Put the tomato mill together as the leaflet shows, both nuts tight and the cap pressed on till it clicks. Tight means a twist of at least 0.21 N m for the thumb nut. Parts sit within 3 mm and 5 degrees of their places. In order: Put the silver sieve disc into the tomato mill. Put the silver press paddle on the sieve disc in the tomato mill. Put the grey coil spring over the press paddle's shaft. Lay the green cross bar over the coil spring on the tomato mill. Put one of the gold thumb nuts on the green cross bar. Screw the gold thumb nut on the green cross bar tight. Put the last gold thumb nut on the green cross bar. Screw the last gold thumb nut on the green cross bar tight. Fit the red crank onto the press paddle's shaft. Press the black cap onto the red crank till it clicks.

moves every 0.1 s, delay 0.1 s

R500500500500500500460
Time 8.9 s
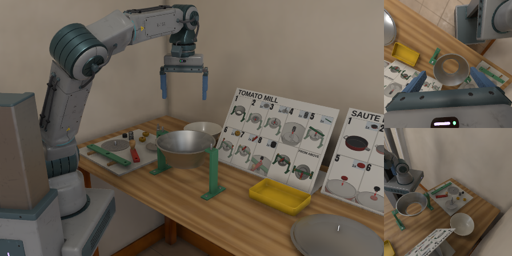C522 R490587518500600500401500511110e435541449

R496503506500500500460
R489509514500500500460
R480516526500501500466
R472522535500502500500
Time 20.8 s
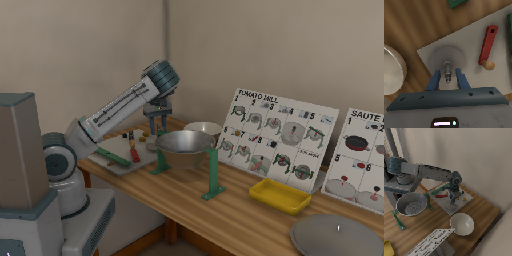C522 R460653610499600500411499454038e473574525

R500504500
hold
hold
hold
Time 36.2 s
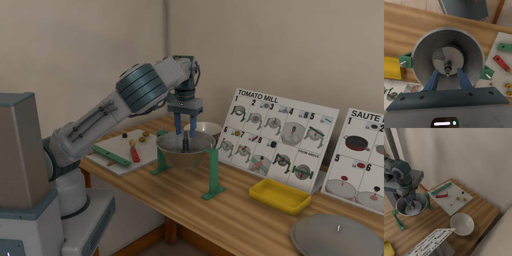C522 R490624541501600501411500546045e468563455

R468474518500493500500e493487512
R455485526500486500500e498490517
R448494529500479500500e503494521
R446502530500476501500e507497526
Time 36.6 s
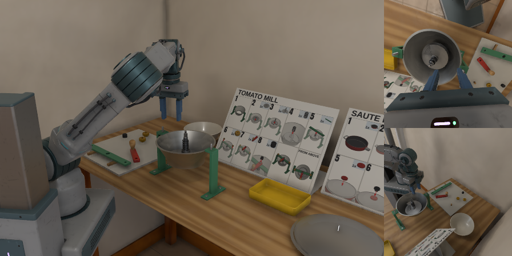C522 R475614549501600501406501533045e465557459

R445508530500475501500e509499531
R446515530500475500500e510501535
R447521529500475500500e510503539
R450526528500476501500e510506543
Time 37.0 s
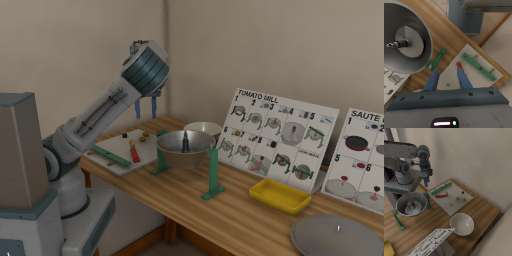C522 R452619561501600501400501496045e468556472

R452530527500475501500e509508546
R453534526500475500500e508510550
R454536525500475500500e505512553
R455537524500476501500e503514555
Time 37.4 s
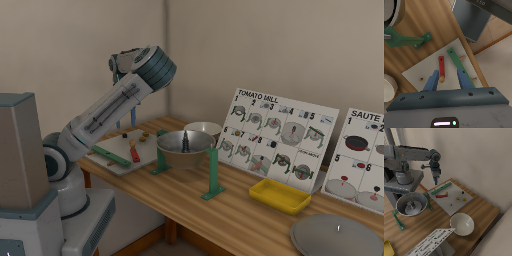C522 R431632573500600500408501461045e471559492

R458538523500476501500e500517555
R464538520501478500500e499519550
R472536515501481500500
R484528509501488500500
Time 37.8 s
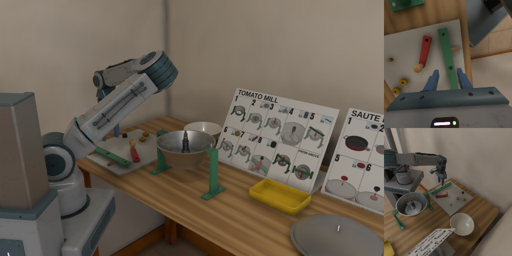C522 R415648582500600500426500432045e471566516

R493519504500495500500
R498509501
hold
hold
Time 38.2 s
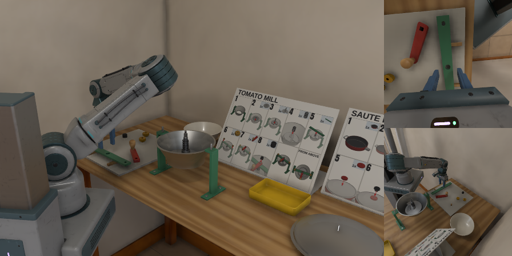C522 R412655583500600500432500427045e471570524

hold
R500506500
R500513501
R500518501501499500500
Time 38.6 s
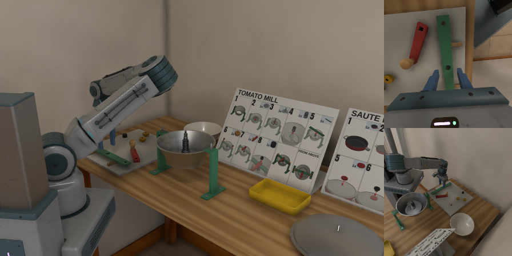C522 R412657583500600500432500427045e471570524

R500518500
R500515499500500500500
R499510500
R500505500
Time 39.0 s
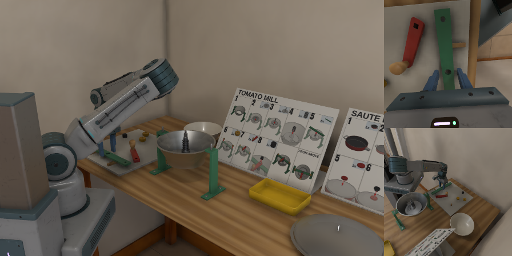C522 R412664583500600501432501427045e471573526

hold
hold
R500500500
R500500500500500500460
R500500500500500500460
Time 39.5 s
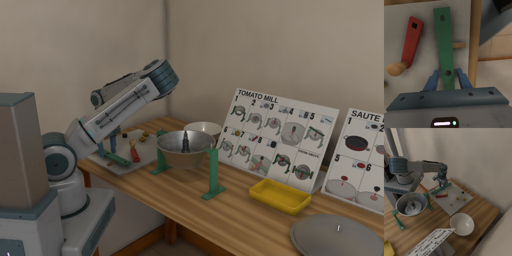C522 R412664583500600501432501427045e472574527

R500500500500500500460
hold
R500498500
R502486500
R505472498e501491485
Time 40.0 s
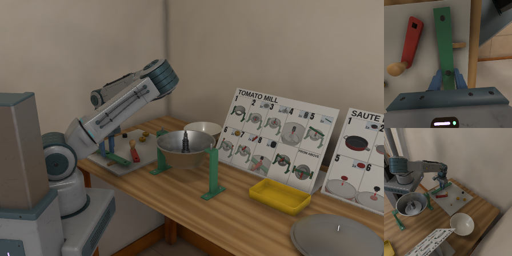C522 R412662584500600501432501427030e471573526

R512457493e504486472
R520446489e504482461
R526441485e504482455
R530442484e504485454
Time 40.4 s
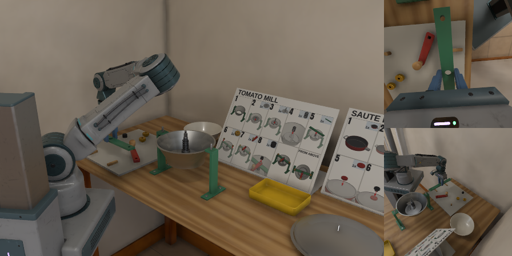C522 R418644580500600501432501427030e473568516

R534445482e504490454
R538448479e504494455
R543454476e505499455
R549461473e505504456
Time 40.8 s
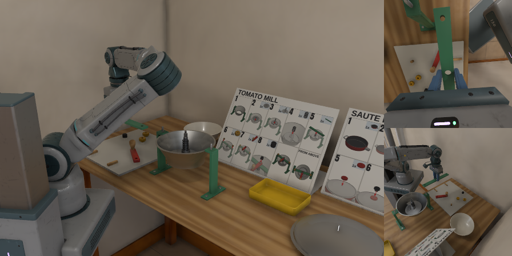C522 R433621572500600501432501426030e474563496

R554472471e506510456
R557481469e506513457
R559490468e507517459
R560497467e500511459
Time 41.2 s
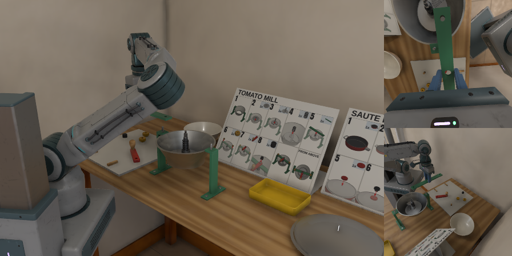C522 R456610560500600501432501426030e477567477

R561502466499500500500e494505461
R559505467e490501465
R553512471e491501472
R543518476
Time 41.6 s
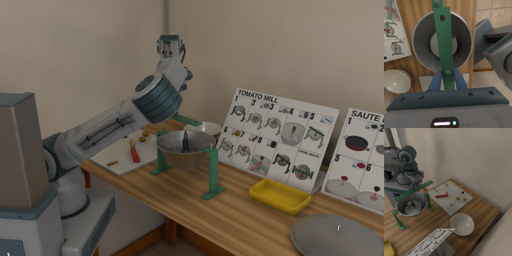C522 R480612546500600501432500426030e476570461

R527520486
R512518494
R502511499
hold
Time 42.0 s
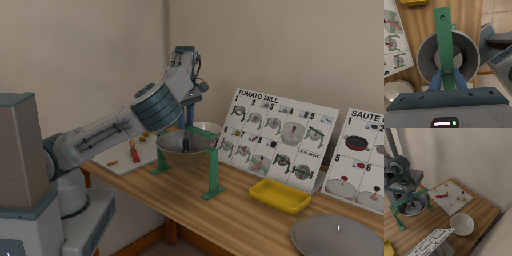C522 R490619541500600500432500426030e475574455

R500500500
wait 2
R500501500
R500503500500499499500
R500504499
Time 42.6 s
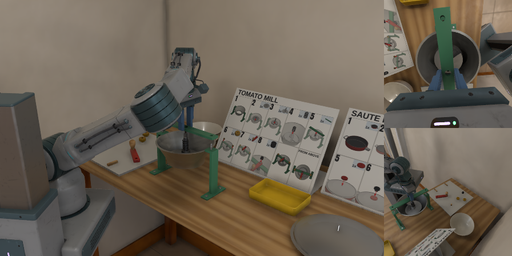C522 R490620541501600500433501426030e475574454

R499504499
R500505500
R500506501
R500505500
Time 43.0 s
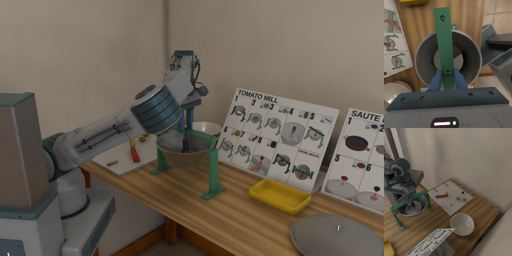C522 R490622541501600500433501426030e476575454

R499505500
R499505500
R500505500
R500505500
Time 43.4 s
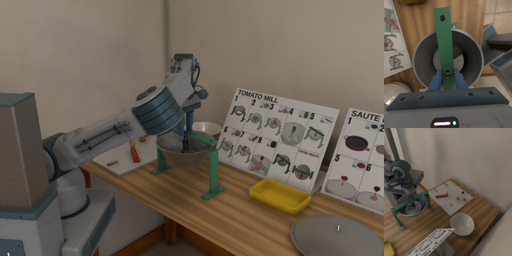C522 R490625541501600500433501426030e476576454

R500506500
R500505500
R500505500e503506499
R500505500
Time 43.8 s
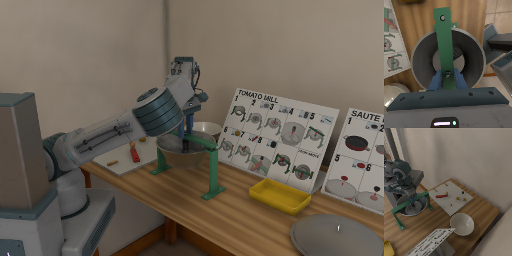C522 R490627540501600500433501426030e476576454

R500505500
R500505500
R500505500
hold
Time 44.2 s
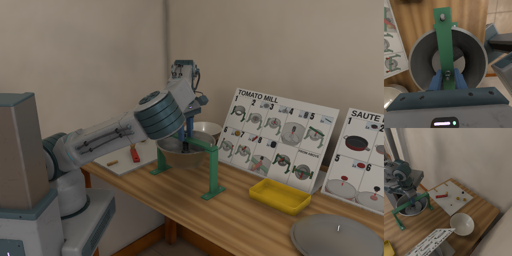C522 R490630540501600500433501426030e477578453

hold
R500500500
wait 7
R500500500500500500515
R500500500500500500513
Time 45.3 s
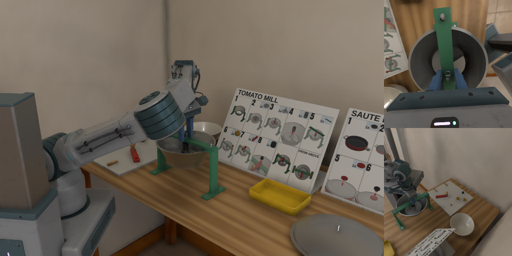C522 R490630540501600501433501426030e477578453

hold
hold
R500497500
R500488500
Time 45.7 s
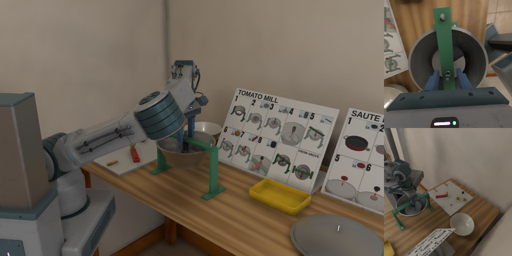C522 R490630540501600501433501426043e477578453

R498478502
R493471511
R488471522
R479478537500499500500e503486534
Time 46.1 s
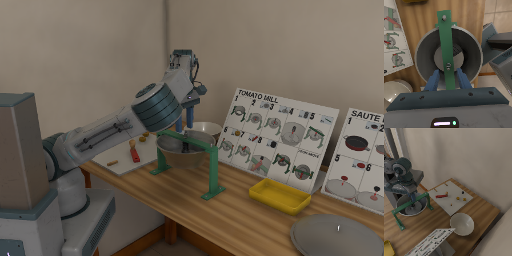C522 R488618545501600501433501426043e476572458

R473486547500498501500e506489544
R470495553500497500500e505490550
R469503553500497500500e504493551
R468511553500497500500e503498552
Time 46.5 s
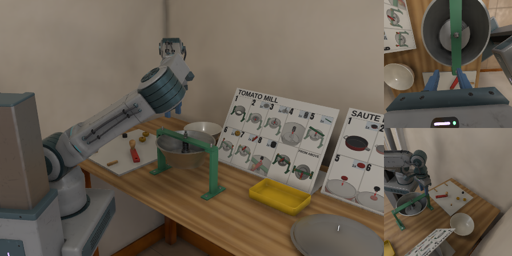C522 R477615563501600500435501424043e477569473

R470518552500497500500e503503551
R471524550501497500500
R472527548501497500500
R472529547501497500500
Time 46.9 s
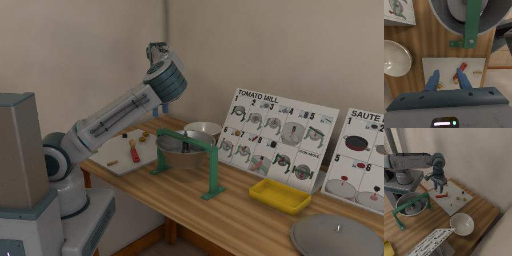C522 R464623585500600500439501421043e478569495

R472531547500497500500
R474532546500497500500
R474534546501497500500e493522549
R475536544501497500500e492526547
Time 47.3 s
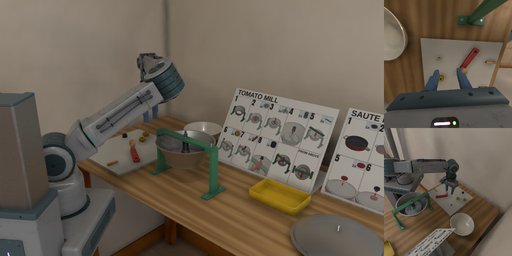C522 R452636605500600500442500418043e476574518

R476537542501497500500
R480536535501497500500
R485533526
R492526515501499500500
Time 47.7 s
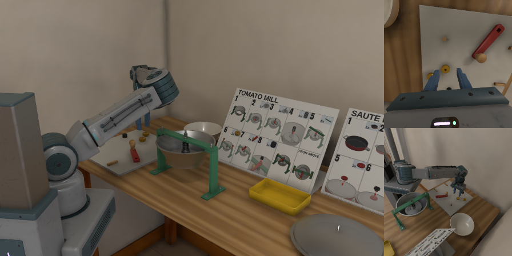C522 R443651621500600500446500416043e472585537

R497517507
R499508502
hold
hold
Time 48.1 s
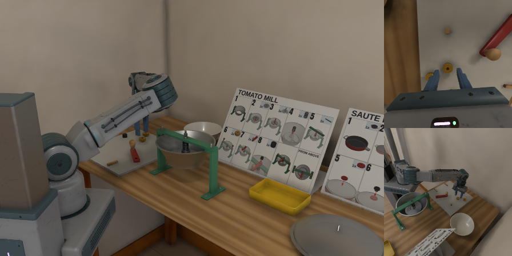C522 R441658624500600501446501416043e470589541

hold
hold
R500505500
R499512501
R499516501499499500500e498502504
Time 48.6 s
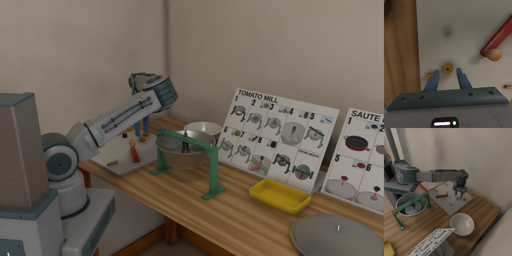C522 R441659624500600501446501416043e470590541

R500516501e496497503
R500513500e497497502
R500509500
R500504500
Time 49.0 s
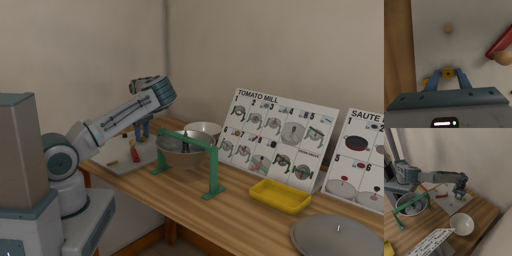C522 R441665624500600500447500415043e469590543

hold
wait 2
R500500500500500500460
R500500500500500500460
R500500500500500500460
